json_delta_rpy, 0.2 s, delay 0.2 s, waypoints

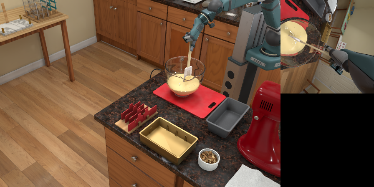R -51 -697 1241, -65 -49 -58, 71 -67 -23, 0, tips 66 95 79, 23 46 58, 5 45 53. Base. Camera 968 -1634 1915, -66 45 -60, 55 83 1

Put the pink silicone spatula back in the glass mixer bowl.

{"arm": {"position": {"x": -22.2, "y": 2.7, "z": -50.0}, "rotation": {"roll": 0.1, "pitch": 2.9, "yaw": 0.8}, "thumb": {"thumb_x": -1.2, "thumb_y": 0.5, "thumb_z": 0.3}, "index": {"index_x": 0.3, "index_y": 2.3, "index_z": -2.6}, "middle": {"middle_x": 0.0, "middle_y": 2.7, "middle_z": -1.2}}, "base": {"forward": -0.1, "left": 0.0, "turn_left": 0.0}}
